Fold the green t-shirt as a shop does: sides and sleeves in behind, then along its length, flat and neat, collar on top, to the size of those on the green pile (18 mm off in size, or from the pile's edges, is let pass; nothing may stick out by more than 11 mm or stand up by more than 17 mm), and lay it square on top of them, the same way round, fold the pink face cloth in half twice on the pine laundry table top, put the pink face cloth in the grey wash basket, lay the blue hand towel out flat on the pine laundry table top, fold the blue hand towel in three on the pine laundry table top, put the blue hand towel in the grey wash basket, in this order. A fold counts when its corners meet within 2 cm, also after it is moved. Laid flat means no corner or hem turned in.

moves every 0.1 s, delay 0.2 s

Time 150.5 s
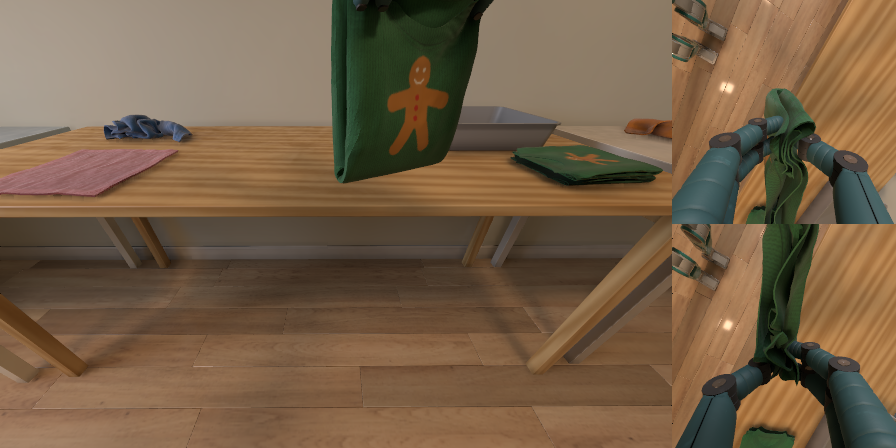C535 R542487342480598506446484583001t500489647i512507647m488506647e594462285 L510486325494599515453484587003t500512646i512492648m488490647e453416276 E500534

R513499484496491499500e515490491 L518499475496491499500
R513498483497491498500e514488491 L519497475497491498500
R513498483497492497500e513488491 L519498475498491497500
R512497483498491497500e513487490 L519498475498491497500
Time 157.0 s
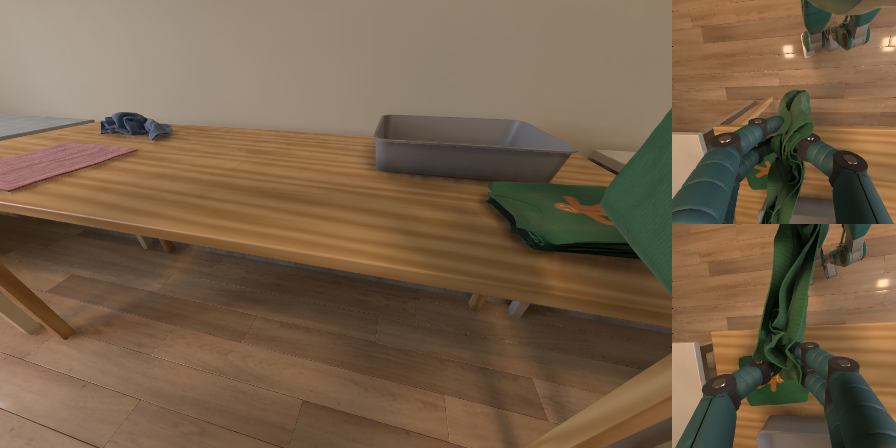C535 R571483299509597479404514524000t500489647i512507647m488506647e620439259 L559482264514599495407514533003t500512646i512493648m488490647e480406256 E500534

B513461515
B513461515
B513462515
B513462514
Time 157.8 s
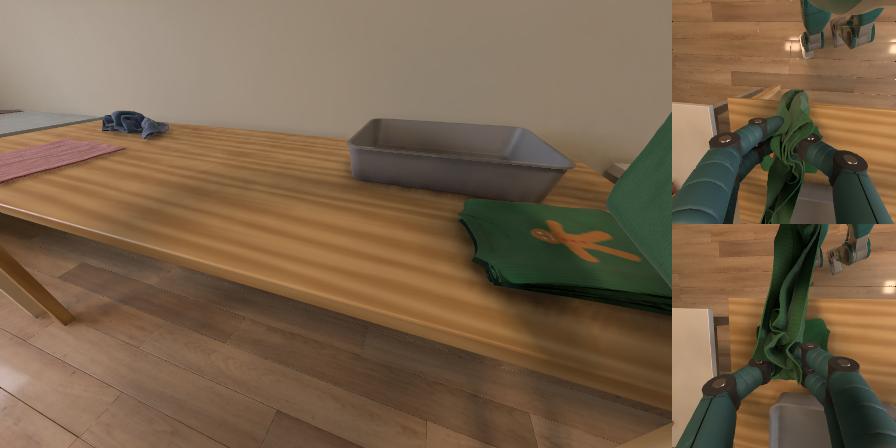C535 R571483298509597479404514524000t500489647i512507647m488506647e619439259 L559482265514599495407514533003t500512646i512493648m488490647e480406256 E500534

B511466512
B511467512
B510469512
B510471511
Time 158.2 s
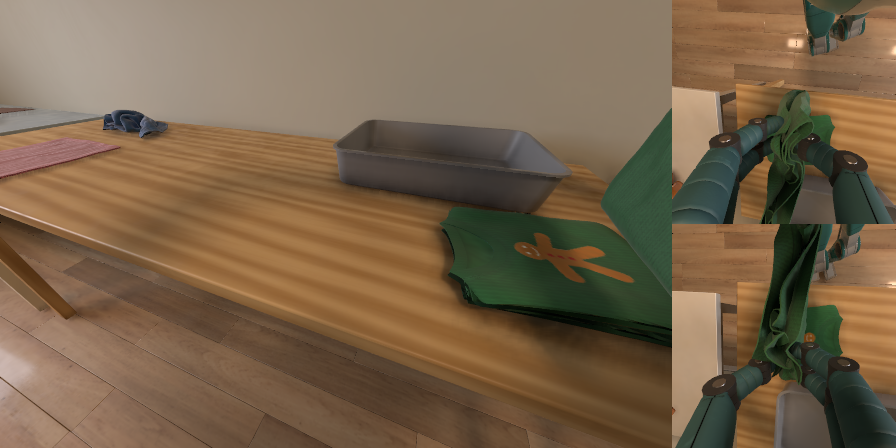C535 R571483298509597479404514524000t500489647i512507647m488506647e618439258 L559482265514599496407514533003t500512646i512493648m488490647e478406255 E500534

B509472511
B509474510
B508476509
B508476509
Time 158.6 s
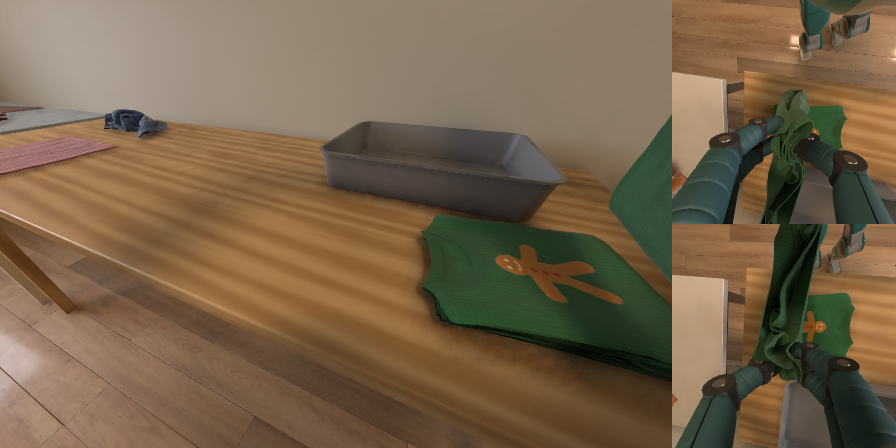C535 R571483299509597479404514524000t500489647i512507647m488506647e619439259 L559482265514599495407514533003t500512646i512493648m488490647e480406256 E500534

B507478509
B507480508
B506482507
B505484506
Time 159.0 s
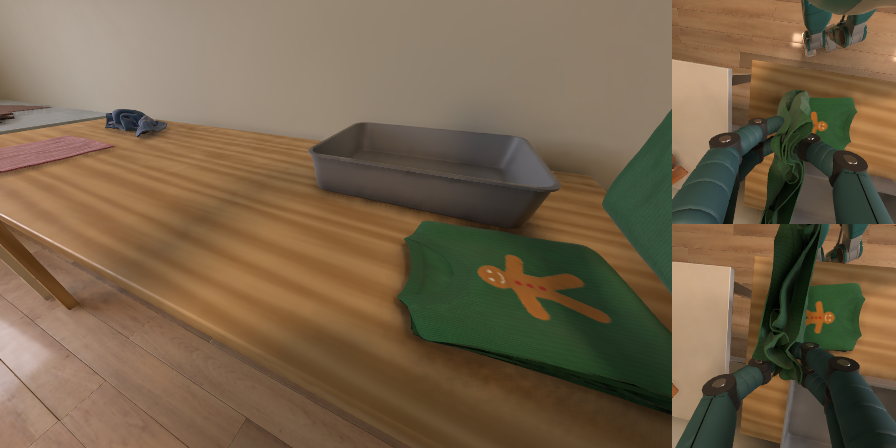C535 R571483299509597479404514524000t500489647i512507647m488506647e619439259 L559482265514599495407514533003t500512646i512493648m488490647e480406256 E500534

B505485505
B505487505
B504489504
B503491503
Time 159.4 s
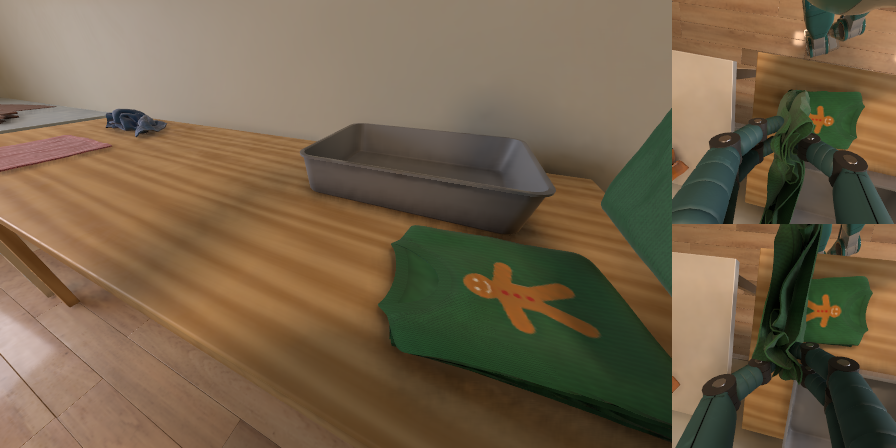C535 R571483298509597479404514524000t500489647i512507647m488506647e619439259 L559482264514599496407514533003t500512646i512493648m488490647e480406256 E500534

B502493503
B501495502
hold
hold
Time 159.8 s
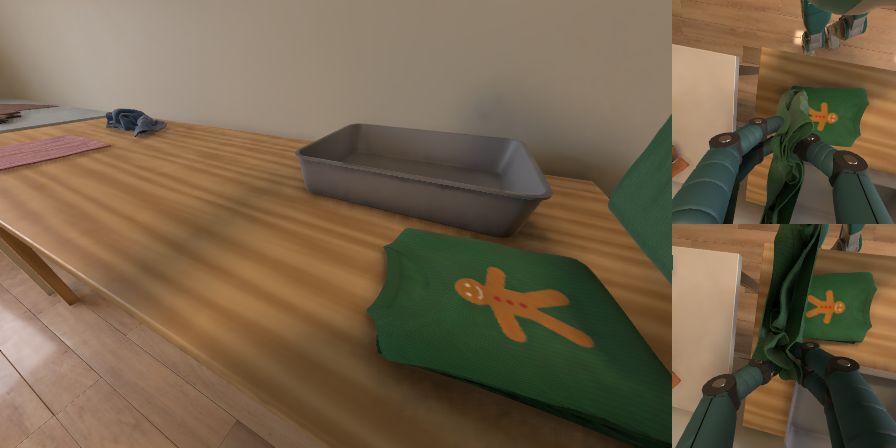C535 R571483298509597479404514524000t500489647i512507647m488506647e619439259 L559482265514599495407514533003t500512646i512493648m488490647e480406256 E500534

hold
E498498
E481488
E452471
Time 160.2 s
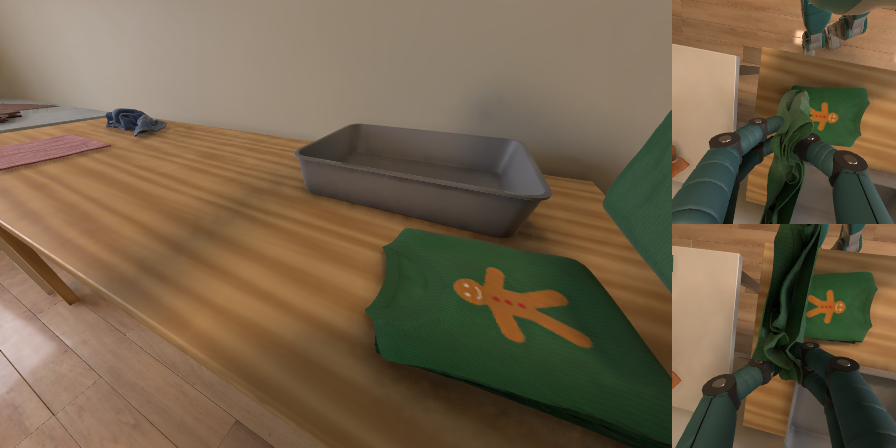C534 R571483299509597479404514524000t500489647i512507647m488506647e620439259 L559482265514599496407514533003t500512646i512493648m488490647e480406256 E500534

E422453
E406443
E410446
E436461
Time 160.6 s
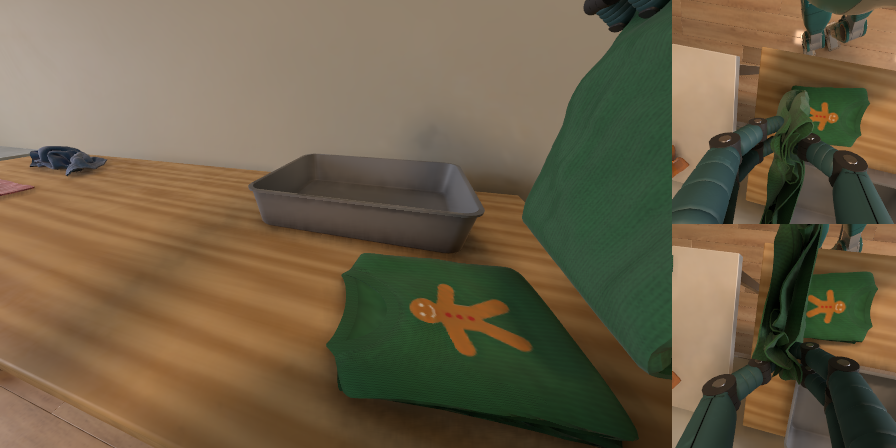C525 R550487314514597482401514497000t500489647i512507647m488506647e607443289 L547486278514599499401514507003t500512646i512493648m488490647e473410248 E484525

hold
hold
hold
hold
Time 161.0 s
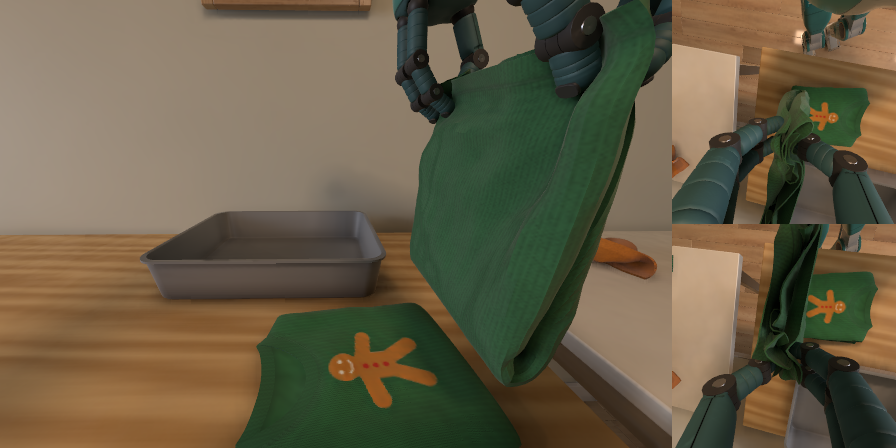C517 R529490323517597486404514476000t500489647i512507647m488506647e590446311 L535489287514599503402514485003t500512646i512493648m488490647e469413242 E472517

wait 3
E500512
E500535
E500559
E500567
